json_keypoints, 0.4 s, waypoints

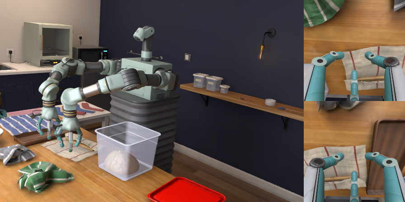R 618 -67 970, -1 0 -100, -45 -89 1, 60, tips 0 -38 147, 33 19 147, -33 19 147. L 609 119 969, -1 0 -100, 55 -83 -1, 59, tips 0 38 147, 32 -19 147, -33 -19 147. Base. Camera 1332 1321 1579, -70 -67 -25, -70 70 9
{"right": {"points": [619.3, -66.5, 1089.5, 636.3, -31.2, 969.3, 600.4, -102.4, 969.8], "thumb": [0.0, -37.6, 146.9], "index": [33.2, 19.1, 146.7], "middle": [-32.6, 18.9, 146.7]}, "left": {"points": [610.4, 118.7, 1088.8, 631.0, 85.9, 968.5, 587.2, 152.2, 969.1], "thumb": [0.0, 37.9, 147.0], "index": [32.3, -18.8, 146.8], "middle": [-32.9, -18.7, 147.1]}, "base": [0.0, 0.0, 0.000]}

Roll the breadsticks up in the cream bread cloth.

{"right": {"points": [616.1, -66.7, 1092.1, 633.5, -31.4, 971.9, 597.5, -102.6, 972.3], "thumb": [0.0, -37.7, 146.9], "index": [33.3, 19.0, 146.6], "middle": [-32.9, 18.9, 146.7]}, "left": {"points": [607.1, 119.0, 1091.4, 628.2, 86.0, 971.2, 584.3, 152.5, 971.6], "thumb": [0.0, 38.0, 147.0], "index": [32.4, -18.9, 146.7], "middle": [-33.0, -18.7, 147.0]}, "base": [-0.3, 0.1, 0.000]}
